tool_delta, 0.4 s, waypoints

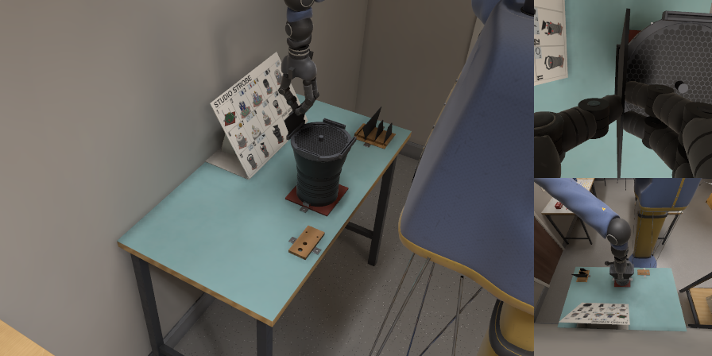R 98 986 1503, 3 100 0, 85 -2 -53, 0, tips 0 -10 175, 15 8 177, -15 9 177. Base. Camera 2070, 0 65 76, 100 0 0

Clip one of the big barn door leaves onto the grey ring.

R501498502497498500500t500528484i500476488m500478489 B500500500
